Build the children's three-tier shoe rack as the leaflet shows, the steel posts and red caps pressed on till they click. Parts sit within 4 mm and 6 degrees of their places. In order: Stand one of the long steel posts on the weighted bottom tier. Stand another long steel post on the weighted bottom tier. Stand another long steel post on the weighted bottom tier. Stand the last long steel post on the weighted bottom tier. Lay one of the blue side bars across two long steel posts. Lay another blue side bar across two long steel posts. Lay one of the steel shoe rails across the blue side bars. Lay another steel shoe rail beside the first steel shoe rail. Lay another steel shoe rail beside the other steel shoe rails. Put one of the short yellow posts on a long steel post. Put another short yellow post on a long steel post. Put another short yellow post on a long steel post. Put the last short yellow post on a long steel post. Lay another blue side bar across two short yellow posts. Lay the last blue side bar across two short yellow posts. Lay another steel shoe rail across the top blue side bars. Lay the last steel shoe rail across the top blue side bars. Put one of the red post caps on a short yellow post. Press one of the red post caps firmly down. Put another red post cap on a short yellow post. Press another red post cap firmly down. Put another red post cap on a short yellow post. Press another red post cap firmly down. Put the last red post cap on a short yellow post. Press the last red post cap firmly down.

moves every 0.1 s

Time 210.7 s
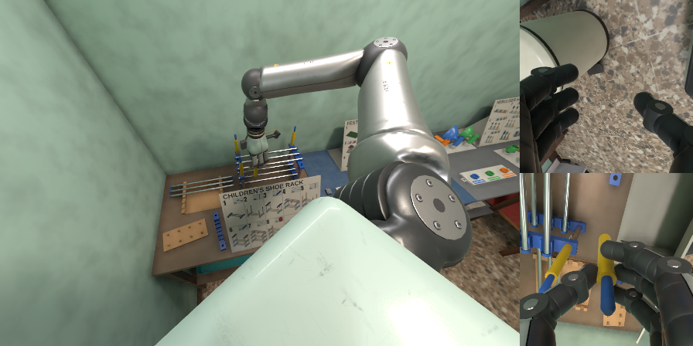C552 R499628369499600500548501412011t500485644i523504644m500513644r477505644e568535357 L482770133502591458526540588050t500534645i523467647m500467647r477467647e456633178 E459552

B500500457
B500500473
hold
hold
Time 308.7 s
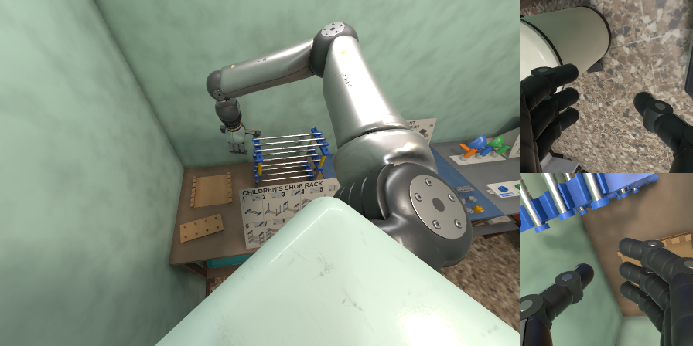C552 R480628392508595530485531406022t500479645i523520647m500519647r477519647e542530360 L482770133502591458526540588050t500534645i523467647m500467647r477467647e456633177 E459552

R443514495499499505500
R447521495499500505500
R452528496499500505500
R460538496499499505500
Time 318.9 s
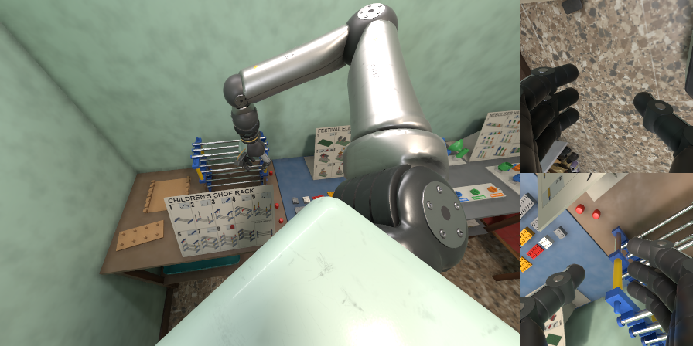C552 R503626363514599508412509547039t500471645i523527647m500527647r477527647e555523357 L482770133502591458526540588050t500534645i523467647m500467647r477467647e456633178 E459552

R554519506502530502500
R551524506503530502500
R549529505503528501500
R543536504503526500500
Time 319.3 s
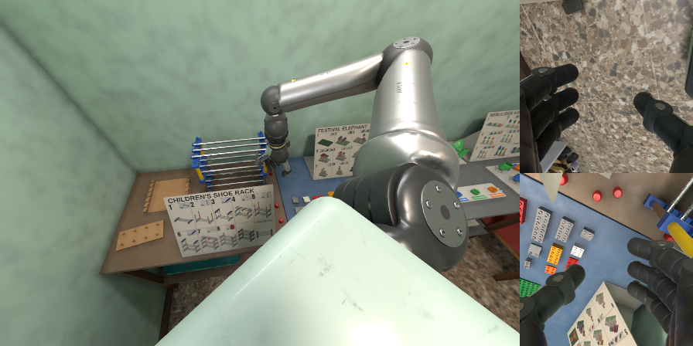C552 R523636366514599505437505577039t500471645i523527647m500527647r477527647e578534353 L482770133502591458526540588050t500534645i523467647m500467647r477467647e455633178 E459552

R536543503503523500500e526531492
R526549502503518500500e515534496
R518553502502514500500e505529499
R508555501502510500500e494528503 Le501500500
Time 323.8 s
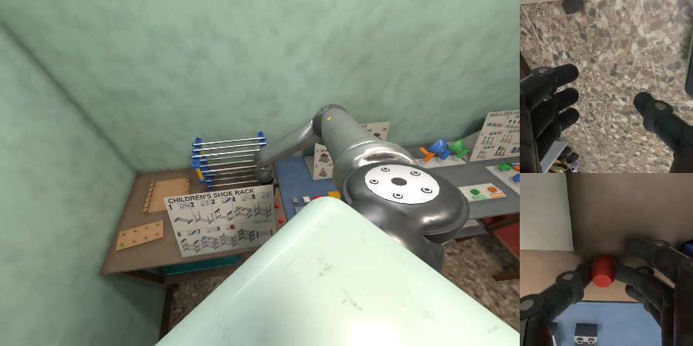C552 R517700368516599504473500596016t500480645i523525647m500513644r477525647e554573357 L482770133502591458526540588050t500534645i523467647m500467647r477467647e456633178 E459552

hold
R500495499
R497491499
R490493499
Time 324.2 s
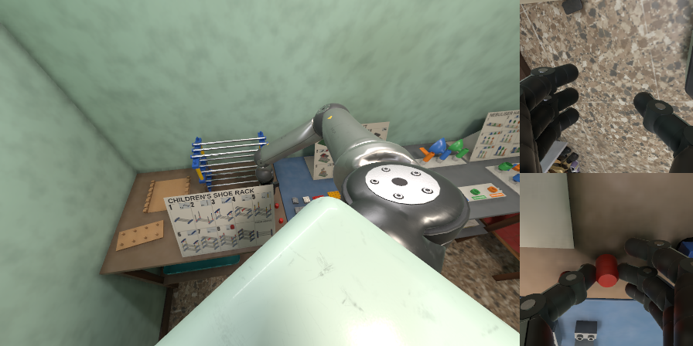C552 R516698368516599504473500596015t500483644i523525647m500516645r477525647e554572357 L482770133502591458526540588050t500534645i523467647m500467647r477467647e456633177 E459552

R483496498
R476498498
R473498498
R474498498
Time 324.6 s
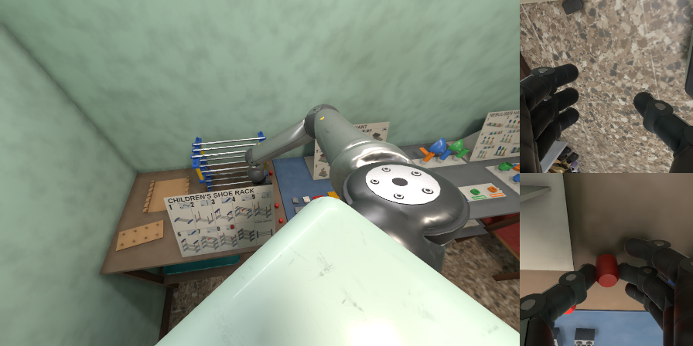C552 R507697368516599504473500596015t500483644i523525647m500516645r477525647e547573358 L482770133502591458526540588050t500534645i523467647m500467647r477467647e456633178 E459552

R478497498
R485493498
R492488499e495493502
R497482499500499500500e502489503
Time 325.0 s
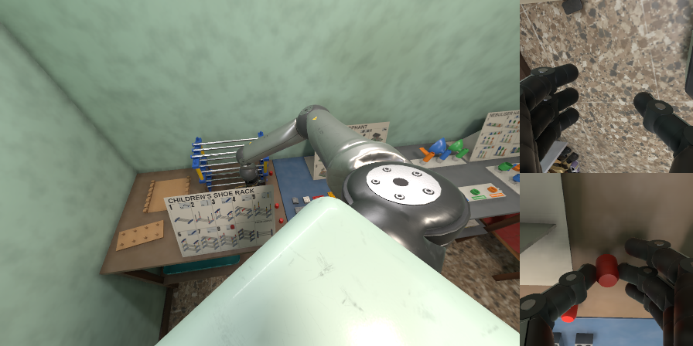C552 R500695367516599504473500596015t500483644i523525647m500516645r477525647e542573358 L482770133502591458526540588050t500534645i523467647m500467647r477467647e456633177 E459552

R500476499500498500500e506485504
R500469499500497500500e508480505
R500461500500497500500
R500452499500496500500
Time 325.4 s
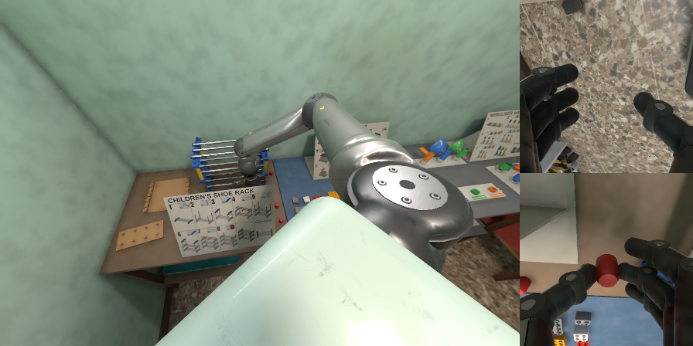C552 R500684367515599505469500595015t500484644i523525647m500516645r477525647e546564360 L482769133502591458526540588050t500534645i523467647m500467647r477467647e455633177 E459552

R501446499500495500500
R501442499500495500500
R501441500500494499500e512468501
R500441503500493499500e505458500
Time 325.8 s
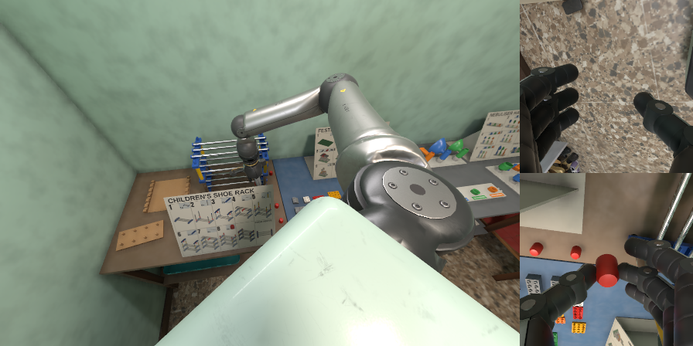C552 R500657368514599507461499592015t500484644i523525647m500516645r477525647e553552361 L482770133502591458526540588050t500534645i523467647m500467647r477467647e456633178 E459552

R500442507500491499500e505455499
R501444515499488499500e505456496 Le498501500
R503449524499485499500e505459494
R503454534500481500500e504466493
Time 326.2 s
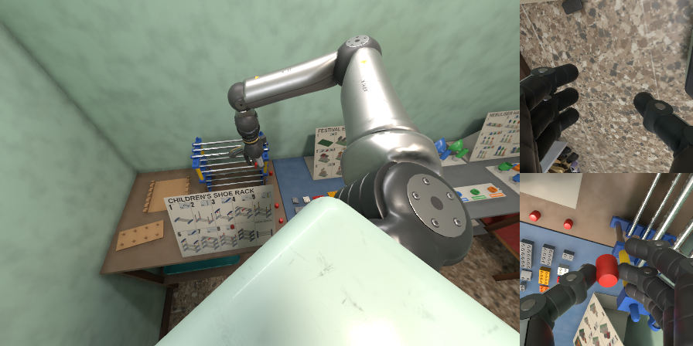C552 R500633375513599509445500584015t500484644i523525647m500516645r477525647e557533359 L482770133502591458526540588050t500534645i523467647m500467647r477467647e456633178 E459552

R503459542500478500500e503475494
R504467547500476499500e502485496
R505472550501474500500e499488497
R505477551501474500500
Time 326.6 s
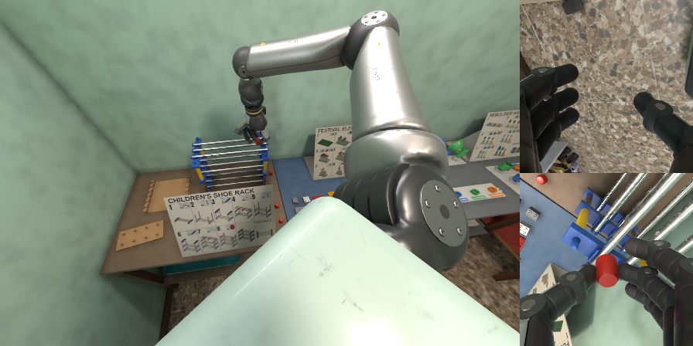C552 R502618395509599512419500559015t500484644i523525647m500516645r477525647e558525357 L482770133502591458526540588050t500534645i523467647m500467647r477467647e456633178 E459552

R504480553501475500500
R504489552501478500500
R504500548501481500500
R503515535501486499500
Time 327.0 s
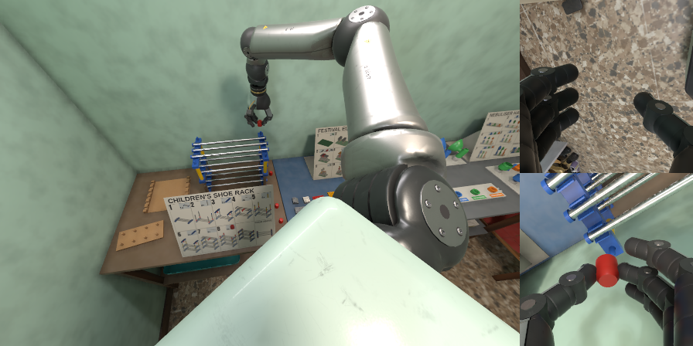C552 R504613418504599514404500529015t500484644i523525647m500516645r477525647e551524358 L482770133502591458526540588050t500534645i523467647m500467647r477467647e456633178 E459552

R502524522501492499500e485519506
R501523510501496500500e495521505
R501517502
R501508498501499500500
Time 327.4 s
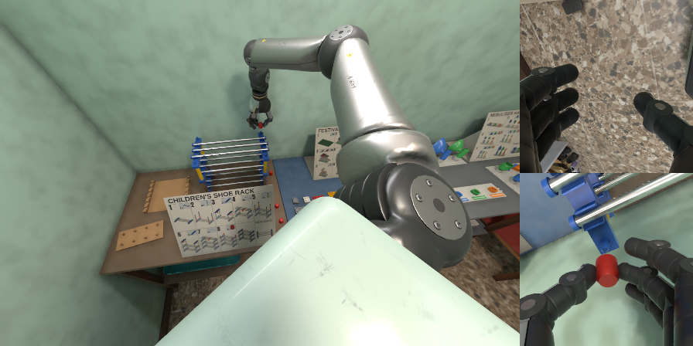C552 R505623425504599514402500522015t500484644i523525647m500516645r477525647e547531359 L482769133502591458526540588050t500534645i523467647m500467647r477467647e456633177 E459552

hold
R499499498
hold
hold
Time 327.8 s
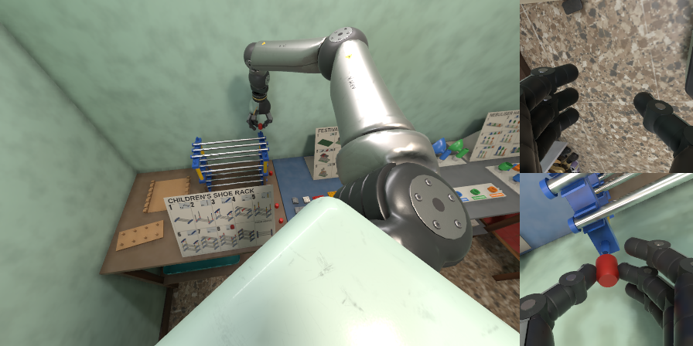C552 R504624425504599515402500521015t500484644i523525647m500516645r477525647e547532360 L482770133502591458526540588050t500534645i523467647m500467647r477467647e456633177 E459552

R500502498501500502500
R501505498501500503500
R502506498
R501506498501500502500
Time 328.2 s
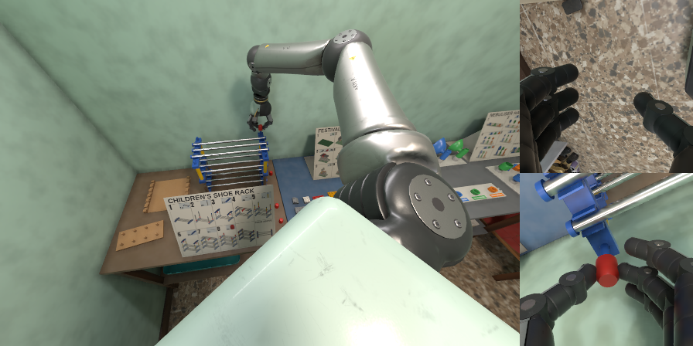C552 R505626425501599516402498521015t500484644i523525647m500516645r477525647e550533360 L482770133502591458526540588050t500534645i523467647m500467647r477467647e455633177 E459552

R500506498e505508501
R501507498e502511502
R500507499
R500507499
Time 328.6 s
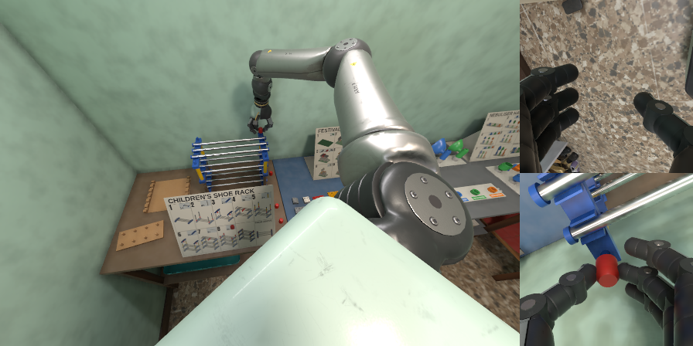C552 R505630425500599516402496521015t500484644i523525647m500516645r477525647e552537360 L482770133502591458526540588050t500534645i523467647m500467647r477467647e457633177 E459552

R500507498
R500508498
R500505498
hold
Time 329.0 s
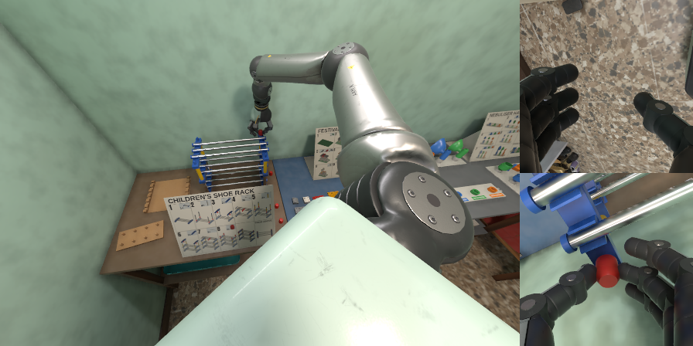C552 R505633425500599516402496521015t500484644i523525647m500517645r477525647e551538360 L482770133502591458526540588050t500534645i523467647m500467647r477467647e457633178 E459552

R500500499
hold
hold
Rt500499501m500483493
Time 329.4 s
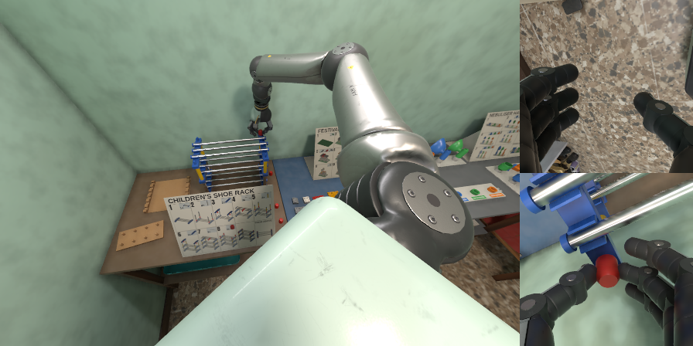C552 R505633425500599516402496521015t500484644i523525647m500517645r477525647e551538360 L482770133502591458526540588050t500534645i523467647m500467647r477467647e457633178 E459552

Rt500499500m500494498
Rm500501500
Ri500501500r500501500
Rt500502499i500502500m500502500r500502500
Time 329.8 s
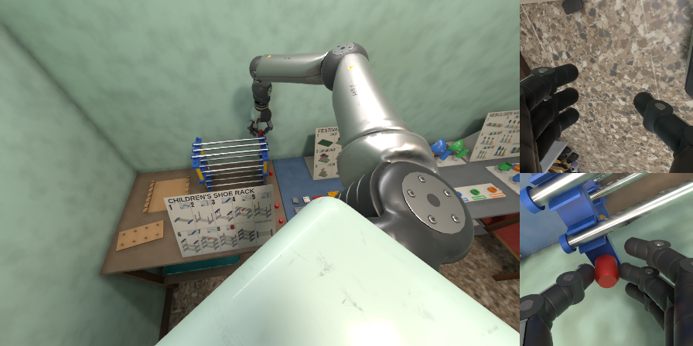C552 R505633425500599516402496521019t500481644i523525647m500518645r477525647e551538360 L482770133502591458526540588050t500534645i523467647m500467647r477467647e457633178 E459552

Rt500500499m500501500
Rt500498500i500504500m500503500r500504500
Rt500490500i500507500m500508501r500507500
Rt500486501i500507500m500511501r500507500
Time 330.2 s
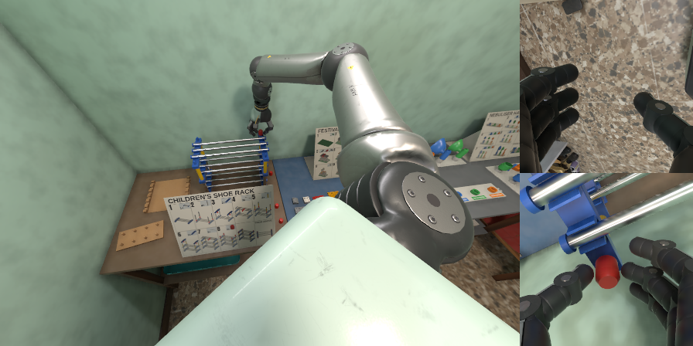C552 R505633425500599516402496521029t500477644i523530647m500523646r477530647e551538360 L482770133502591458526540588050t500534645i523467647m500467647r477467647e457633178 E459552

Rt500489501i500504500
Ri500501500r500501500
Ri500499500r500499500
Ri500498500r500498500
Ri500497500r500497500
Ri500498500
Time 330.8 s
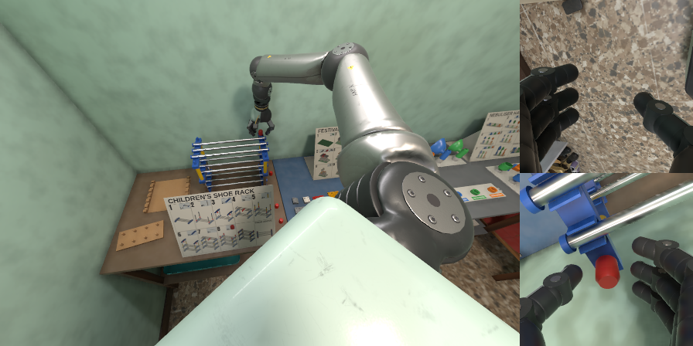C552 R505633425500599516402496521044t500469645i523531647m500530646r477531647e551538360 L482770133502591458526540588050t500534645i523467647m500467647r477467647e457633178 E459552

hold
R500499499
R499503502499500500500
R498508505
R498516505499499500500
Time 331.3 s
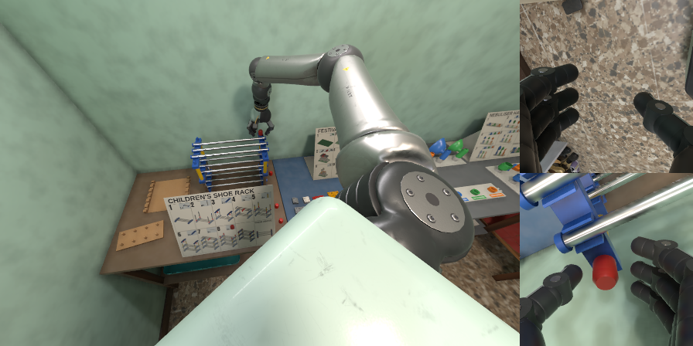C552 R504635426500599515402496521044t500469645i523530647m500530646r477530647e548540361 L482770133502591458526540588050t500534645i523467647m500467647r477467647e456633178 E459552

R500522503499498500500
R500525500499498501500
R501524499499498501500
R500522499499498500500
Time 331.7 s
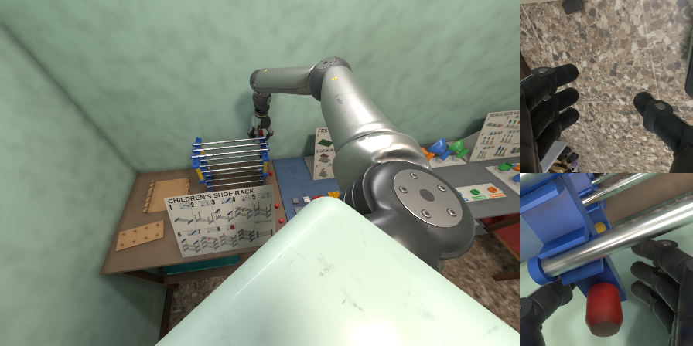C552 R504646427499599513402496518044t500469645i523530647m500530646r477530647e545546361 L482770133502591458526540588050t500534645i523467647m500467647r477467647e457633177 E459552

R500520498499499500500
R500515498
R500509499
R500505499
